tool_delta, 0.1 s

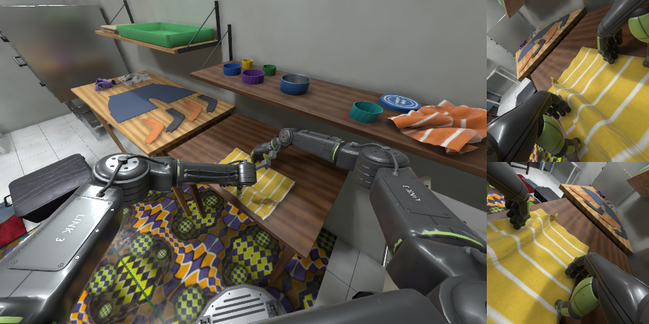R 83 567 547, 1 100 -1, -83 1 55, 52, tips 15 13 124, 21 80 125, 4 80 125, -13 81 122, -28 82 109. L -40 567 408, 0 100 -1, 57 -1 -82, 52, tips 15 -13 125, 21 -80 126, 4 -80 125, -13 -81 122, -27 -83 110. Base. Head -10 45. Camera 1336, 0 71 71, 100 0 0

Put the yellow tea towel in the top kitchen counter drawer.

R499499504500500500501t500500500i500500500m500500500r500499501l500500500 L500501503500500500501t500500500i500501500m500501500r500500500l500501500 B500500500
